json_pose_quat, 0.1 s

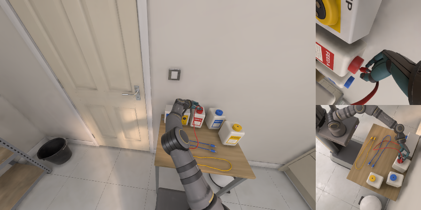R 667 -66 192, -3 -93 -38, 100 0 -7, 11, tips 13 23 104, 13 56 105, 5 36 62. Base. Camera 25 170 699, 78 10 -62, 13 -99 0
{"arm": {"position": [0.667, -0.066, 0.192], "rotation": [0.373, 0.573, 0.600, -0.416], "gripper": 0.011, "thumb": [0.013, 0.023, 0.104], "index": [0.013, 0.056, 0.105], "middle": [0.005, 0.036, 0.062]}, "base": [0.000, 0.000, 0.000]}

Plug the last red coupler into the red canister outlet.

{"arm": {"position": [0.667, -0.067, 0.198], "rotation": [0.309, 0.615, 0.638, -0.346], "thumb": [0.013, 0.022, 0.105], "middle": [0.005, 0.037, 0.062]}}
